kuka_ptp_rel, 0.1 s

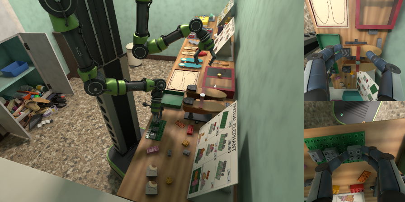R joints -61 -4 81 -29 -100 -52, 270 24 41, -2 5 -100, -41 91 5, 25, tips 0 -20 144, 12 22 147, -12 22 146. L joints 38 -17 134 12 -80 163, 342 400 290, -1 0 -100, 94 34 -1, 58, tips 0 38 145, 12 -37 147, -12 -37 147. Torso joints 816. Base. Camera 803 -517 869, -54 52 -66, 74 67 -8

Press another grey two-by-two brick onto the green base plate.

R: PTP_REL {A1 0.04, A2 0.02, A3 -0.13, A4 -0.01, A5 0.11, A6 0.02}
R: GRIP(10.1)
L: GRIP(57.8)
